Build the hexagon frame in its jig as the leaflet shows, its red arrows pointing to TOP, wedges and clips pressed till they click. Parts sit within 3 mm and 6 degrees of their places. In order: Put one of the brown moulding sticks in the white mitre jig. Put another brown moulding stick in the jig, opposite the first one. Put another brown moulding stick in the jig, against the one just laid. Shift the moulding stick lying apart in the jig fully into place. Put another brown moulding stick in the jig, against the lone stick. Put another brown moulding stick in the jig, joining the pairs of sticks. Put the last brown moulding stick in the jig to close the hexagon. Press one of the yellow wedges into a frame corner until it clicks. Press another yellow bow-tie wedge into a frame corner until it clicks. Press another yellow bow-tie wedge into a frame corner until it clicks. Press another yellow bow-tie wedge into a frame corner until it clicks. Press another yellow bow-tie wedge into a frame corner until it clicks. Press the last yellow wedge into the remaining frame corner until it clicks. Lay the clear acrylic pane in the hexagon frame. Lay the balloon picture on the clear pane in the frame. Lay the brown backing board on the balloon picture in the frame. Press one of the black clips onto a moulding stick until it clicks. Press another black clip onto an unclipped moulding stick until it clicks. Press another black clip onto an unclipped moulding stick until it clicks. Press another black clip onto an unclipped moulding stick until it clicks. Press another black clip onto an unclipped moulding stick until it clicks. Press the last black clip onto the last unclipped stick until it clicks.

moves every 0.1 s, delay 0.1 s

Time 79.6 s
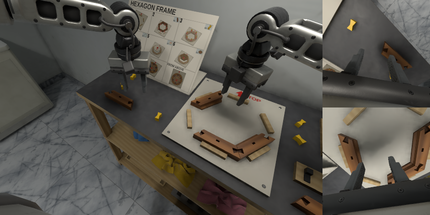C548 R561585338500600500552500414052e602535279 L482585349500600500400500510052e421510316

hold
L500500500
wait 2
R503500495500503500500
R507500487500508500500
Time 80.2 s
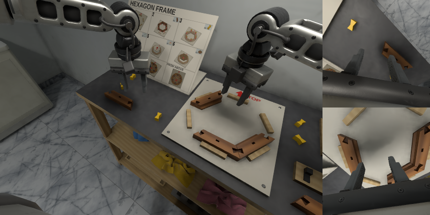C548 R561585338500600500552500414052e602535279 L482585349500600500400500510052e421510316

R512501477500513500500
R517502468500516500500
R521503462500517500500
R522504459500517500500
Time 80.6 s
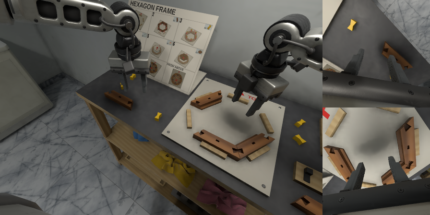C548 R567585326500600501533501406052e610536272 L482585349500600500400500510052e421510316

R522506459499518500500
R522507459499518500500
R522507458499517500500
R522506459500517500500
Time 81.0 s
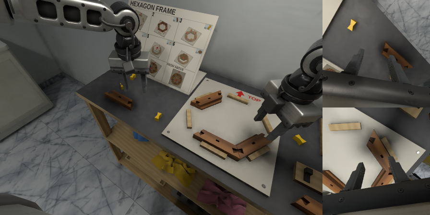C548 R576588308500600500506500400052e622538255 L482585349500600500400500510052e421510316

R522506459500518500500
R522506459499518500500
R522507459499517500500
R522507458499517500500
